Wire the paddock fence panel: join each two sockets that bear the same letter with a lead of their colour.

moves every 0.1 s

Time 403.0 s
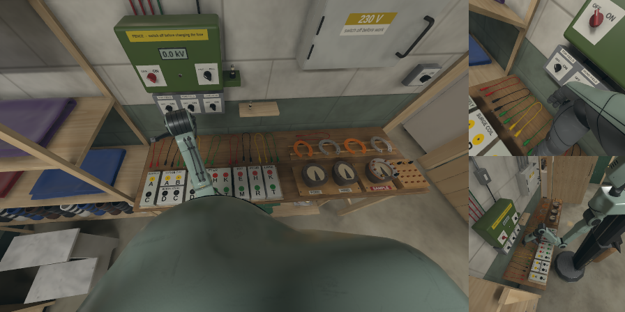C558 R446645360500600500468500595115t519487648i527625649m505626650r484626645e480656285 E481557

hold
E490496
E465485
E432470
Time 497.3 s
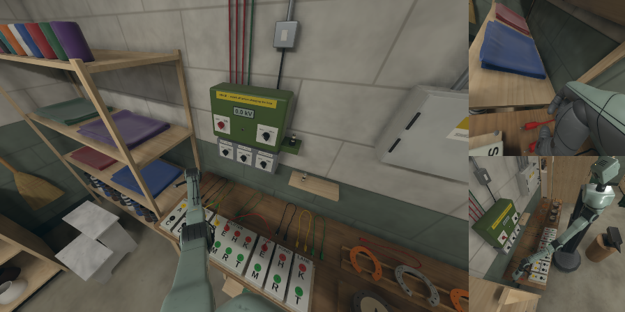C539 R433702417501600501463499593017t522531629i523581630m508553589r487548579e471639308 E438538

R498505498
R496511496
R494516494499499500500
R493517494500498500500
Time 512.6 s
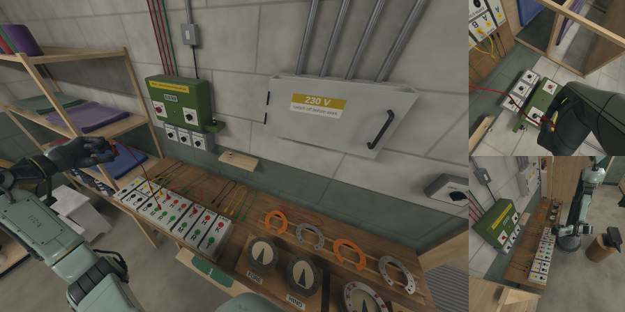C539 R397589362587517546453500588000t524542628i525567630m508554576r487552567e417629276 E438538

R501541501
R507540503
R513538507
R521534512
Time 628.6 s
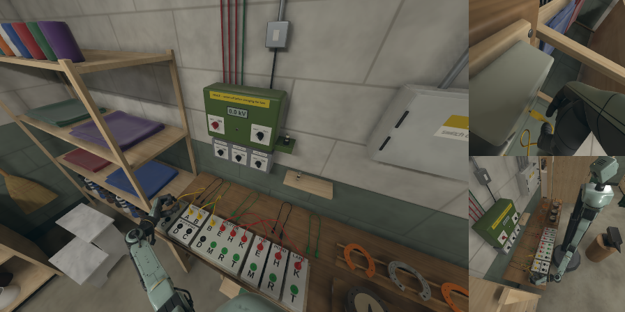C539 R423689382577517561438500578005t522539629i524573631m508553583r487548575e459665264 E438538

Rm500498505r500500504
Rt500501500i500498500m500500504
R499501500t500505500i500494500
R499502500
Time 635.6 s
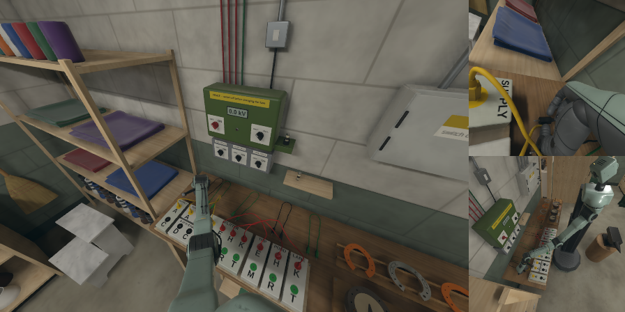C539 R444713406505599491457510590010t523535629i524577631m508552589r487548579e476646302 E438538

Ri501495500
Ri500495500
Ri500495500
Ri500495500
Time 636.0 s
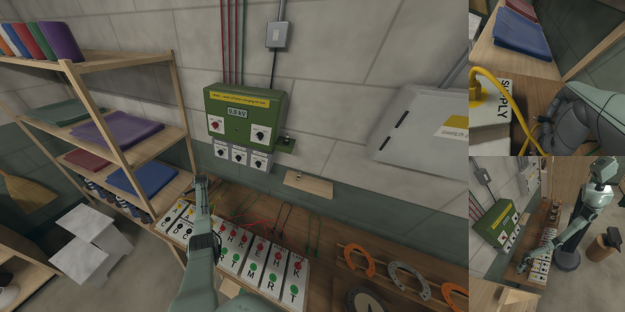C539 R444713406505599491457510590003t523539629i524571631m508552589r487548579e476646302 E438538

Rt500503500i500500499
Rt500504500
Rt500505499
Rt500505499
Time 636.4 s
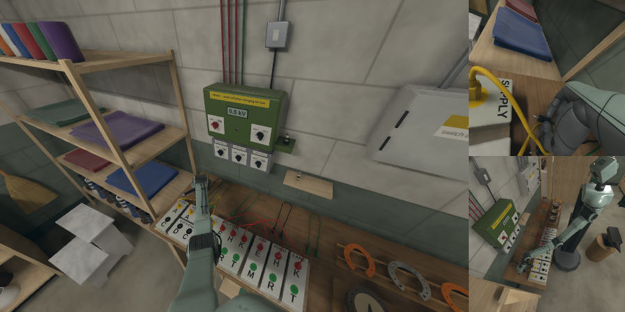C539 R444713406505599491457510590001t523541629i524571630m508552589r487548579e476646302 E438538

Rt500505499
hold
Rt500504497i501496498
Rt502515492i503486493m500500497r500501497
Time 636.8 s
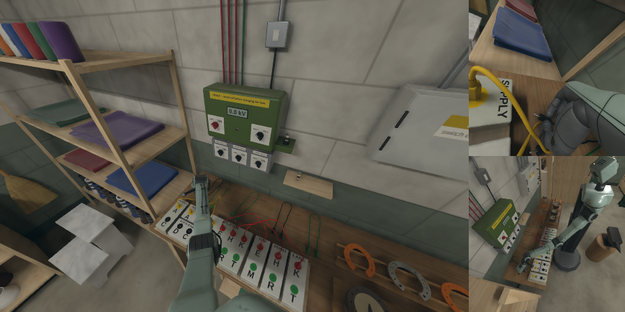C539 R444713406505599491457510590000t523543629i524572630m508552589r487548579e476646302 E438538

Rt503524485i505477486m500500496r500500496
Rt504527483i505475484
R500500500m500500496r500500497
R500498500t504527482i505475483m500500496r500500497
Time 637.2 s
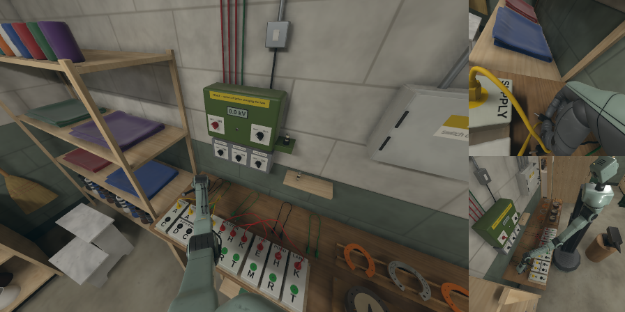C539 R444713406505599491457510590000t522544629i524570630m508552585r487548575e476646302 E438538

R501494500m500500496r500500497
R502487500t504528482i505474482m500500496r500501497
R505477499501498499500i505474482m500500496r500501497
R509467498501496499500
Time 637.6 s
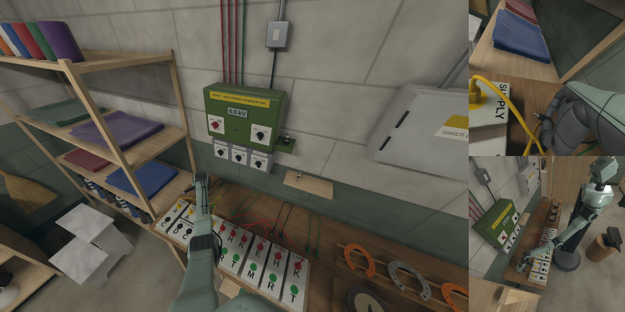C539 R446707406506600492456510589000t522545629i525570631m508552579r487549571e477647301 E438538

R513462496503491499500t504528481i505473481m500501497r500501497
R516461495506483499500
R516459493509478497500
R513455492511477495500m500501499r500502499
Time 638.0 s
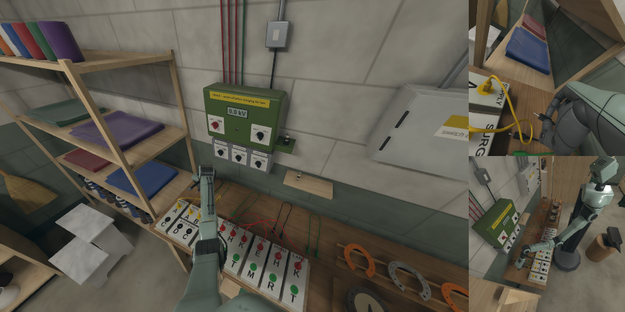C539 R452689404509599504437503578000t522546629i525570632m508553576r487550568e481650298 E438538

R508452489512481493500
R500448486512487490500
R495446483513492488500
R492441481515495487500
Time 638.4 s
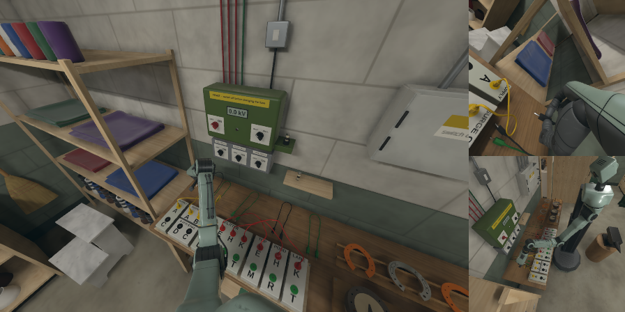C539 R453666399520594527422499562000t522546629i525570632m508554576r487552568e481653295 E438538

R490439478517496486500
R488442472518498485500
R487446468520499484500
R485448464522500483500
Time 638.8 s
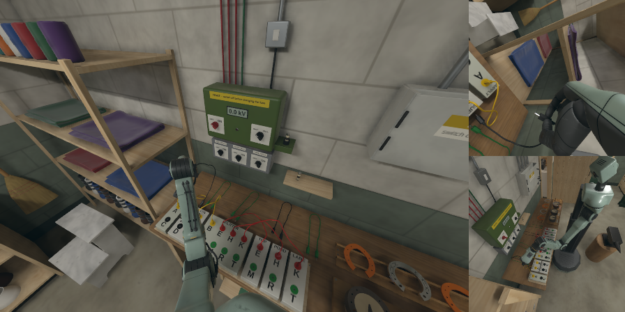C539 R449639388537576553419499559000t522546629i525570632m508554576r487552568e473656288 E438538

R485450463521500483500
R488455469518500485500
R492460478514501489500
R496464489508501493500
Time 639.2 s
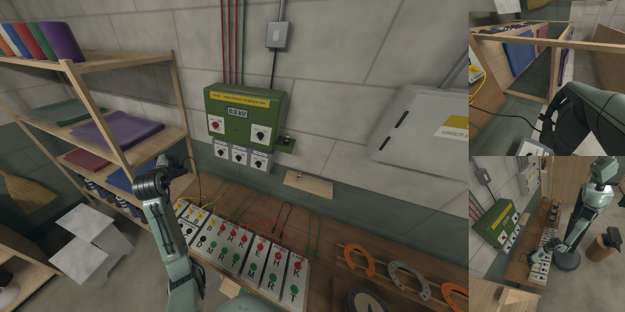C539 R445618376550550571419499558000t522546629i525570632m508554576r487552568e464659281 E438538

R499464496505501495500
R500456497507501494500
R501448494511503492500
R502443488512505490500
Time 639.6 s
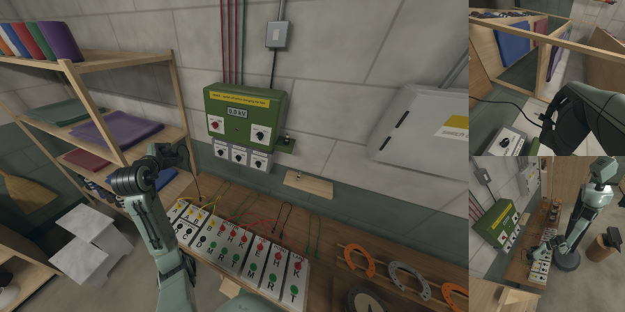C539 R445598373556536575420500560000t522546629i525570632m508554576r487552568e456652286 E438538

R503445484512506490500
R505458481509508492500
R507474477506510495500
R508488473503512498500
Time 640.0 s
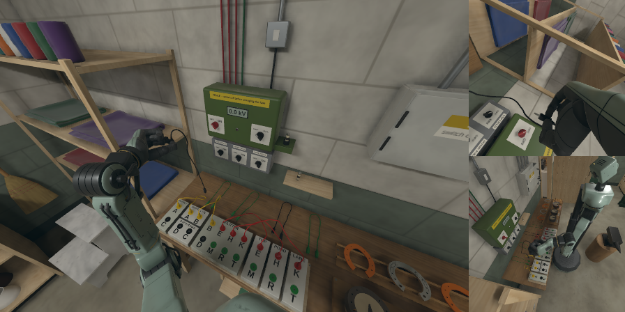C539 R448579365568519571428500569000t522546629i525571632m508554576r487552568e446646287 E438538

R509496469501514499500
R509500467500515500500
R509501466500515500500
R510501466500515500500
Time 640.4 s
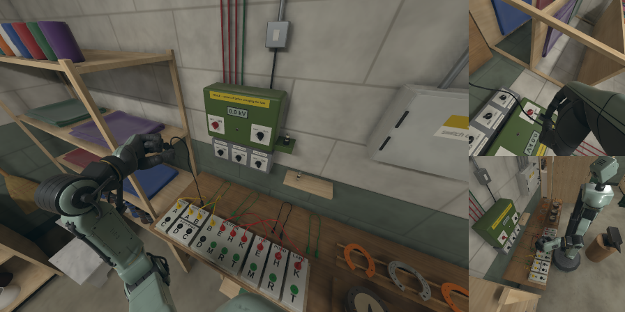C539 R453577350581518556444499583000t522546629i525571632m508554576r487552568e439646280 E438538

R511501467499515500500
R510501468499515500500
R509501470500514500500
R508500474500512500500
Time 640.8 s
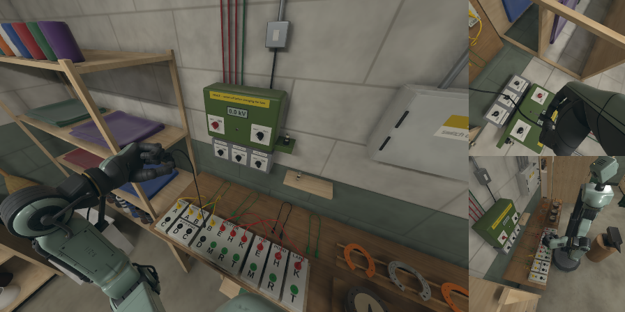C539 R458578335591518537462500593000t522546629i525571632m508554576r487552568e433646274 E438538

R507500479500510500500
R506501484500508499500
R505501488500507499500
R503500492
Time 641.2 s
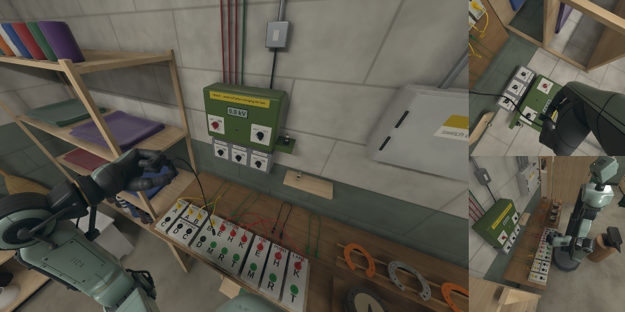C539 R461578326595517526474500597000t522546629i525571632m508554576r487552568e432646271 E438538

R501500495500502500500
hold
Rt505526482i506472479
hold
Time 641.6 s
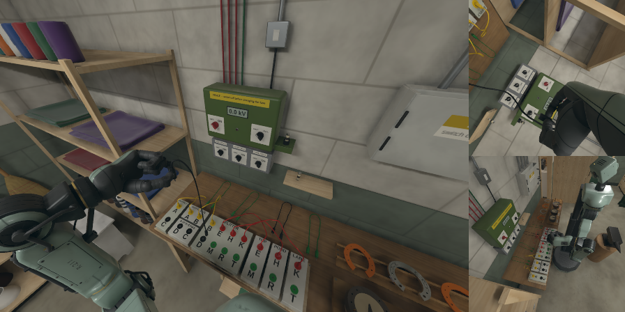C539 R462578325595517524475500597000t522546629i525570632m508554576r487552568e431646271 E438538

hold
hold
hold
hold
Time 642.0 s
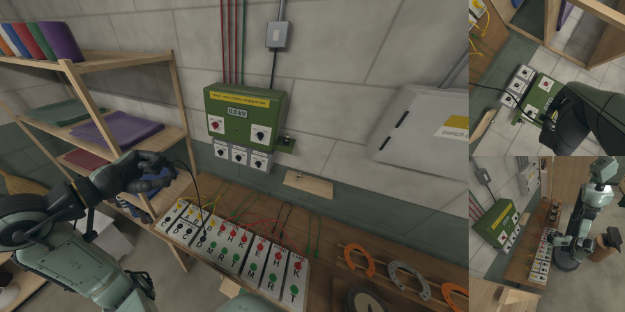C539 R462578325595517524476500597000t522546629i524570632m508554576r487552568e431646271 E438538

hold
hold
hold
hold
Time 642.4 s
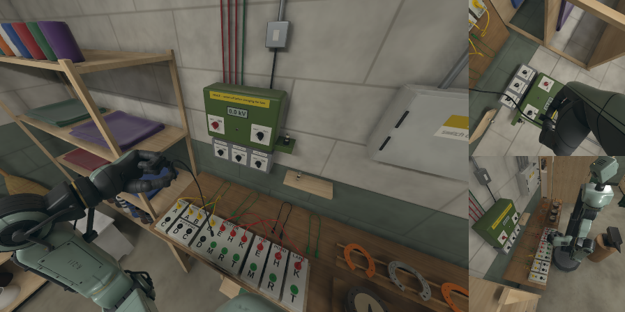C539 R462578325595517524476500597000t522546629i524570632m508554576r487552568e431646271 E438538

hold
hold
hold
hold
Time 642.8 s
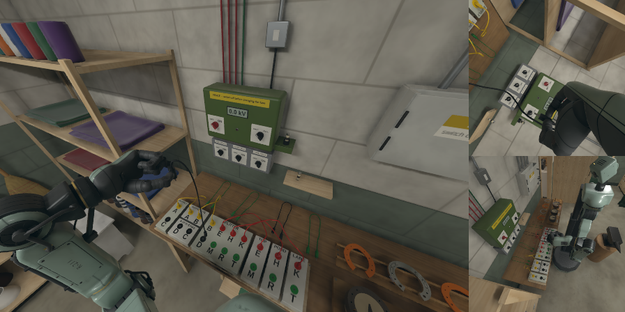C539 R462578325595517524476500597000t522546629i524570632m508554576r487552568e431646271 E438538

hold
hold
hold
hold
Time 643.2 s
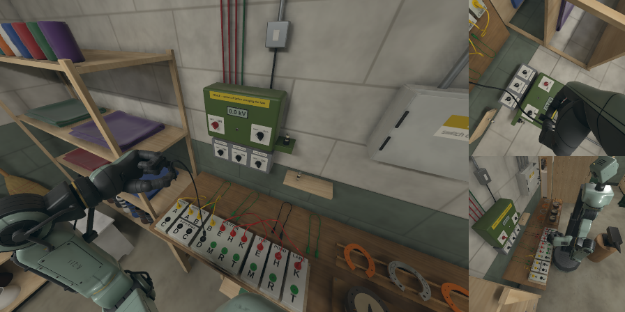C539 R462578325595517524476500597000t522546629i524570632m508554576r487552568e431646271 E438538

hold
hold
hold
hold
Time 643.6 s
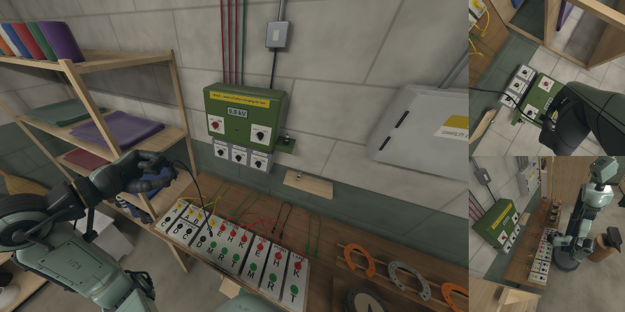C539 R462578325595517524476500597000t522546629i524570632m508554576r487552568e431646271 E438538

hold
hold
hold
hold
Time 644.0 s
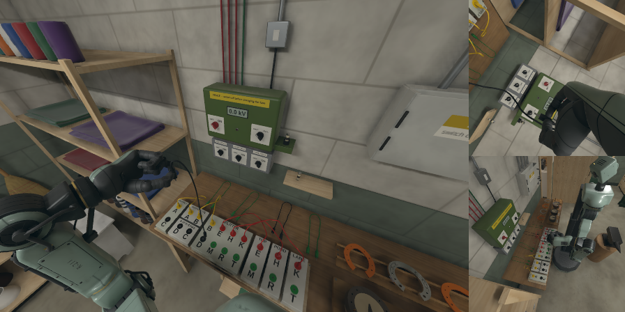C539 R462578325595517524476500597000t522546629i524570632m508554576r487552568e431646271 E438538

hold
hold
hold
hold
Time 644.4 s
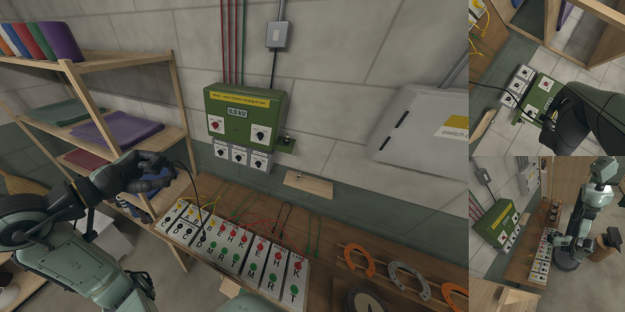C539 R462578325595517524476500597000t522546629i524570632m508554576r487552568e431646271 E438538

hold
hold
hold
hold
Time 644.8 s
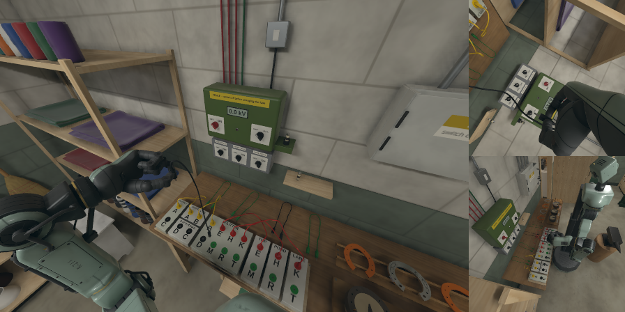C539 R462578325595517524476500597000t522546629i524570632m508554576r487552568e431646271 E438538

hold
hold
hold
hold
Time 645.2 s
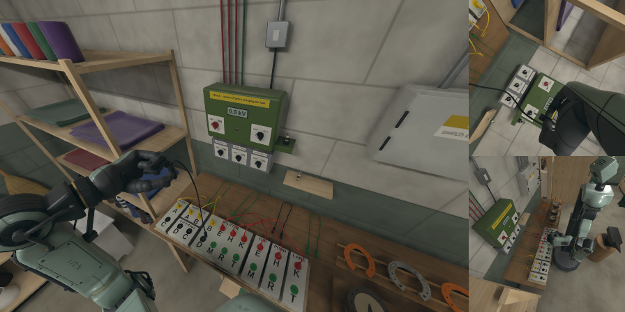C539 R462578325595517524476500597000t522546629i524570632m508554576r487552568e431646271 E438538

hold
hold
hold
hold
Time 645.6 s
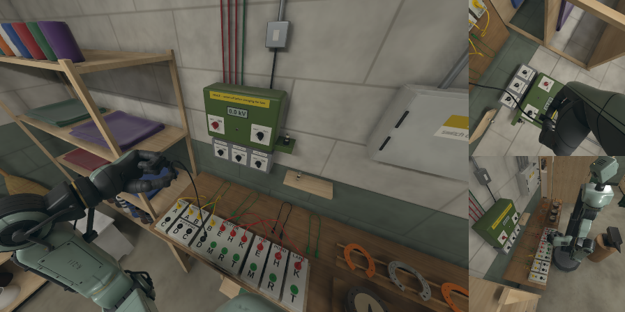C539 R462578325595517524476500597000t522546629i524570632m508554576r487552568e431646271 E438538

hold
hold
hold
hold
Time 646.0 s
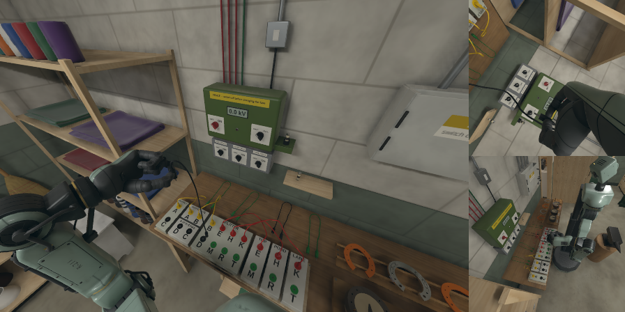C539 R462578325595517524476500597000t522546629i524570632m508554576r487552568e431646271 E438538

hold
hold
hold
hold
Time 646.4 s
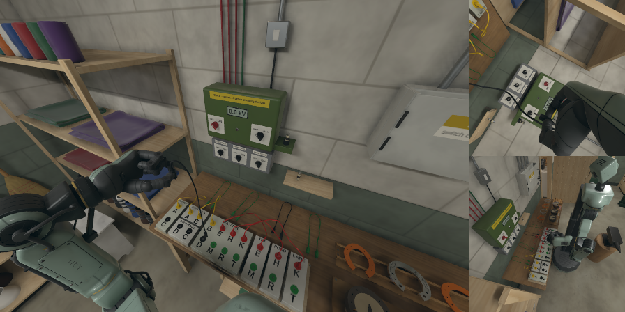C539 R462578325595517524476500597000t522546629i524570632m508554576r487552568e431646271 E438538

hold
hold
hold
R499504500
R498511501
